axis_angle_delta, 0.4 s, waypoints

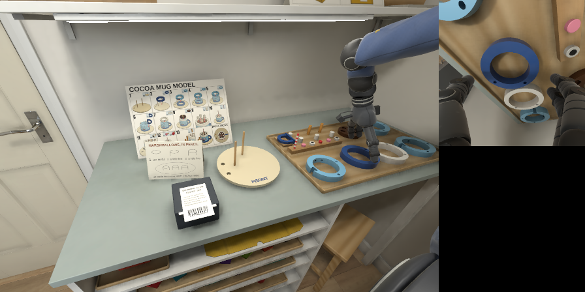R 466 -822 74, -22 -31 -93, 82 -58 0, 147, tips 0 -86 177, 15 84 178, -15 84 178. Base. Head -24 33. Camera 134 -45 483, 76 -34 -55, -41 -91 0

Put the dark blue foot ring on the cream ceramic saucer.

position: -0.2 1.4 -1.4; rotation: 0.89 0.45 -0.04 0.2; gripper: 14.7; thumb: 0.0 -0.1 0.0; index: 0.0 -0.1 0.0; middle: 0.0 0.0 -0.1
base: 0.0 0.0 0.0
